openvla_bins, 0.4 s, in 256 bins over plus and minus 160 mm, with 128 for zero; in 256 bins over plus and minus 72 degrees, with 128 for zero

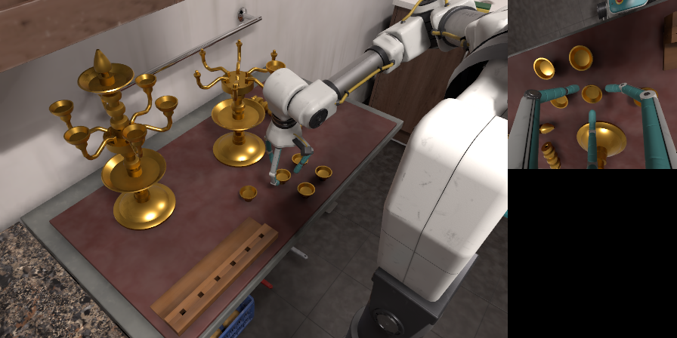R 78 6 1033, 4 58 81, -100 9 -2, 60, tips 0 -37 200, 32 18 200, -32 18 200. Base. Camera 791, 1 -71 -70

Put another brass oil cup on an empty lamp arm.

128 134 138 128 128 128 87 128 128 128 128 128 128 128 128 128 128 128 128
